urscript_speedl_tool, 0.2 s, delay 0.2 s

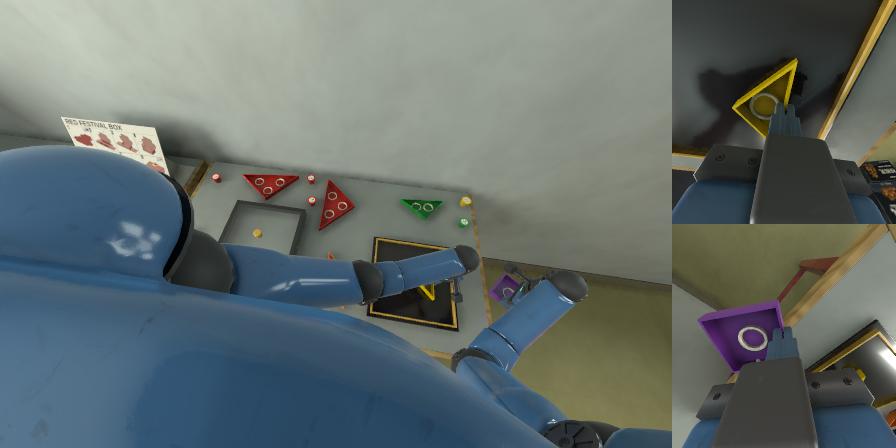R 566 780 140, 0 100 0, -75 0 -66, 2. L 356 816 224, 0 100 0, 99 0 -17, 2. Base. Camera 850, 0 87 49, 100 0 0

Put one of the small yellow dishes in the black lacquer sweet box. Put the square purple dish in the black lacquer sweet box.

speedl(in_tool([0.000, 0.000, 0.000, 0.00, 0.00, 0.00]), a=5) # right
rq_move(254) # right
speedl(in_tool([0.002, 0.001, 0.005, 0.00, 0.00, -0.04]), a=5) # left
rq_move(211) # left
set_base([0.000, 0.000, 0.00])
